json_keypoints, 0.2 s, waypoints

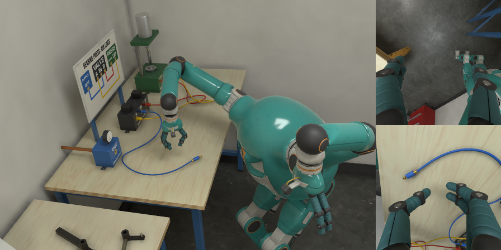R 371 -272 923, -3 -8 -100, 94 -34 0, 30, tips 0 -24 146, 12 24 147, -12 23 147. L 346 516 1185, 0 0 -100, 0 -100 0, 126, tips 0 75 145, 12 -74 147, -12 -74 147. Base. Camera 900 1056 1989, -34 -75 -56, -88 47 -10
{"right": {"points": [374.4, -262.4, 1042.8, 347.0, -263.2, 923.3, 394.3, -280.2, 923.1], "thumb": [0.0, -24.0, 145.7], "index": [11.5, 23.5, 147.0], "middle": [-11.5, 23.2, 146.6]}, "left": {"points": [345.8, 515.7, 1305.3, 345.8, 442.7, 1185.3, 345.8, 588.8, 1185.3], "thumb": [0.0, 75.1, 145.4], "index": [11.5, -74.1, 146.5], "middle": [-11.5, -74.1, 146.5]}, "base": [0.0, 0.0, 0.000]}

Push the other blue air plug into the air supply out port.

{"right": {"points": [362.7, -256.3, 1039.8, 336.5, -248.6, 920.3, 376.1, -279.3, 920.1], "thumb": [0.0, -23.7, 145.6], "index": [11.5, 24.0, 146.7], "middle": [-11.5, 23.4, 146.8]}, "left": {"points": [345.8, 515.7, 1305.3, 345.9, 442.6, 1185.3, 345.8, 588.7, 1185.3]}, "base": [0.1, -0.3, 0.000]}
